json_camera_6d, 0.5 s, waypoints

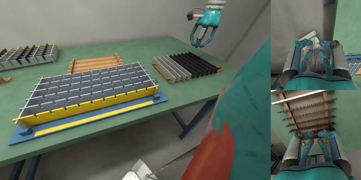R 297 -218 459, -3 73 68, 61 -53 59, 19, tips 0 -16 123, 16 0 123, 0 16 124, -16 0 123. L -479 160 -16, 0 72 70, -85 -37 38, 27, tips 0 20 123, 20 0 123, 0 -20 123, -20 0 123. Base. Head -44 44. Camera 269, 0 -72 -69
{"right": {"position": [0.297, -0.218, 0.459], "rotation": [-0.794, -0.431, 0.428, 0.607, -0.531, 0.592], "gripper": 0.019, "thumb": [0.000, -0.016, 0.123], "index": [0.016, 0.000, 0.123], "middle": [0.000, 0.016, 0.124], "ring": [-0.016, 0.000, 0.123]}, "left": {"position": [-0.479, 0.160, -0.016], "rotation": [-0.530, 0.591, -0.608, -0.848, -0.367, 0.383], "gripper": 0.027, "thumb": [0.000, 0.020, 0.123], "index": [0.020, 0.000, 0.123], "middle": [0.000, -0.020, 0.123], "ring": [-0.020, 0.000, 0.123]}, "base": [0.000, 0.000, 0.000], "head": [-0.769, 0.767]}

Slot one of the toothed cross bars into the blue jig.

{"right": {"position": [0.350, -0.205, 0.467], "rotation": [-0.901, -0.319, 0.295, 0.433, -0.606, 0.667], "gripper": 0.019, "thumb": [0.000, -0.017, 0.122], "index": [0.017, 0.000, 0.123], "middle": [0.000, 0.016, 0.123], "ring": [-0.016, 0.000, 0.124]}, "left": {"position": [-0.480, 0.160, -0.015], "rotation": [-0.537, 0.588, -0.605, -0.843, -0.373, 0.386], "gripper": 0.028, "thumb": [0.000, 0.021, 0.123], "index": [0.020, 0.000, 0.123], "middle": [0.000, -0.020, 0.123], "ring": [-0.020, 0.000, 0.124]}, "base": [0.000, 0.000, 0.000], "head": [-0.769, 0.767]}
